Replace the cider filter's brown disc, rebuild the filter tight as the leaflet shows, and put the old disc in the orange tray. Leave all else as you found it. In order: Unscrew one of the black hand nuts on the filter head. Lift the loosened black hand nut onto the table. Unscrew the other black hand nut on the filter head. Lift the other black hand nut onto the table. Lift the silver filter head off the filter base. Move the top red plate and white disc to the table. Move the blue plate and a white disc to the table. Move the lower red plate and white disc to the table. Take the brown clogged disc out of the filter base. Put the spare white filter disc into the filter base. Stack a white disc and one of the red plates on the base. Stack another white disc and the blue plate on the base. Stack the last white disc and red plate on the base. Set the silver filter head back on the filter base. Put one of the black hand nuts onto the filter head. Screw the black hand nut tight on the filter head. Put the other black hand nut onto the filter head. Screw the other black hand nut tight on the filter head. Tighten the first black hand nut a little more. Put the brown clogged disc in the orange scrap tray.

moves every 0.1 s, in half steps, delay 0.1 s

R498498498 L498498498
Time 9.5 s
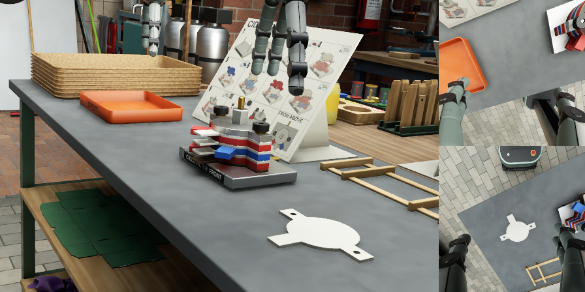C516 R521524423500600500484500599126t500425646i512574647m488574647e449492402 L467531545500600500516500401126t500575645i512426647m488426647e392500539

B501497495
B504490481
B507480464
B510471449
B511466440
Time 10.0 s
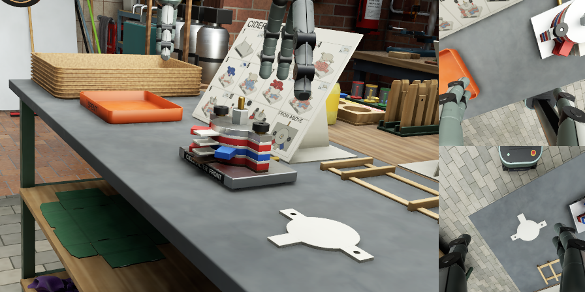C516 R523524402500600499494501600126t500425646i512574647m488574647e450492386 L482532529500600499506499400126t500575645i512426647m488426647e408501529

B511465438
B511467440
B509472449
L491498509 B506480462
B503490481
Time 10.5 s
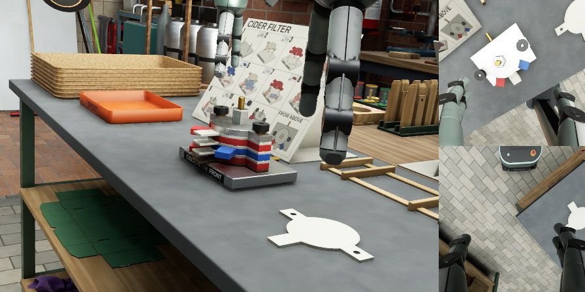C516 R522524353500600500514500599126t500425646i512574647m488574647e447493356 L507531486500600500486500401126t500575645i512426647m488426647e434500504

hold
hold
hold
hold
hold
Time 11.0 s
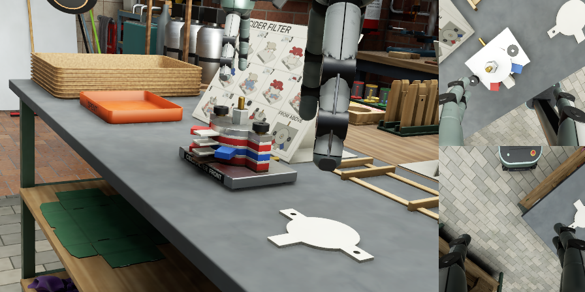C516 R522524353500600500515500599126t500425646i512574647m488574647e447492355 L508531486500600500485500401126t500575645i512426647m488426647e435500503

hold
hold
hold
L498498502500504500500t500499500i500501500m500501500
L498496506500530500500t500491500i500509500m500509500
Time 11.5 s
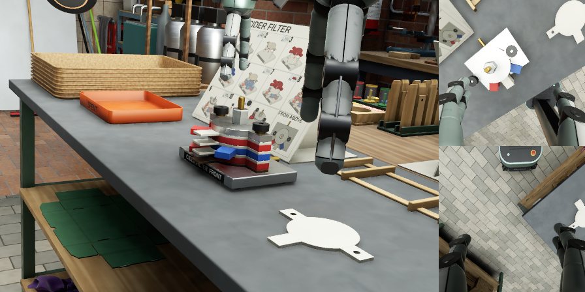C516 R522524352500600500515500599126t500425646i512574647m488574647e447492354 L508531486500600500484500401126t500575646i512426647m488426647e435500503

L495494510500558500500t500488500i500512500m500512500
L495498516500584500500t500489500i500511500m500511500
L495502520500598500500t500492500i500511500m500511500
L494504524500606500500t500494500i500511500m500511500
R498498498 L496506524500608498500t500494500i500511500m500511500
